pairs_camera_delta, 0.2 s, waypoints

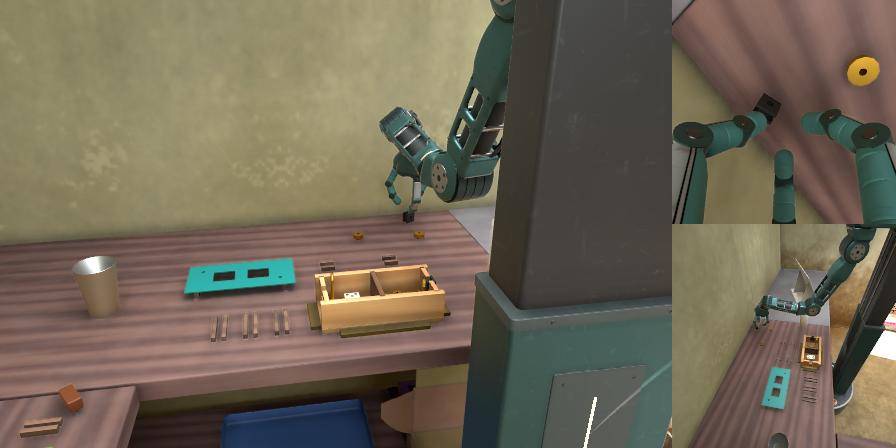R 183 -56 1310, -3 80 60, -78 35 -51, 36, tips 0 -26 153, 23 13 152, -22 13 153. Base. Camera 534, -3 -92 -39

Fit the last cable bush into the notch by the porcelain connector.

position x=+8 y=-3 z=+35 rotation rx=-9.4 ry=+2.5 rz=-1.1 grip=+1 thumb thumb_x=+0 thumb_y=+0 thumb_z=+0 index index_x=+1 index_y=+1 index_z=+0 middle middle_x=+0 middle_y=+0 middle_z=+0 | base forward=+0 left=+0 turn_left=+0.0
